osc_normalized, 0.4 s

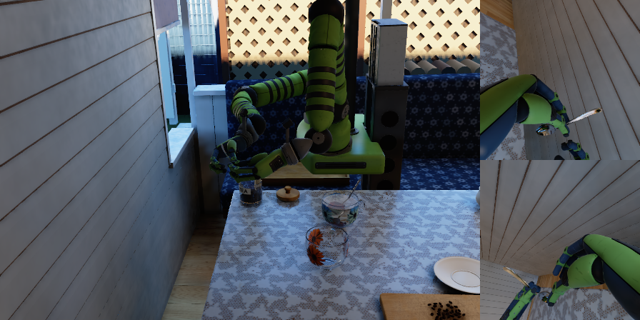R 385 591 185, -21 96 -16, 95 17 -26, 33, tips 14 17 147, 23 65 144, 6 65 144. L 368 651 209, 87 -45 -22, -35 -86 38, 0, tips 14 -32 146, 22 -46 144, 6 -46 144. Camera 201 1884 724, 11 -92 -37, -99 -10 -5

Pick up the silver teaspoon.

[-0.009, 0.036, -0.018, 0.000, 0.000, 0.000, 0.44, 0.000, 0.000, 0.000, 0.000, 0.000, 0.000, 0.000, 0.000, 0.000, 0.011, 0.006, 0.019, -0.070, -0.002, 0.060, 1.00, 0.000, 0.000, 0.000, 0.000, 0.000, 0.000, 0.000, 0.000, 0.000]
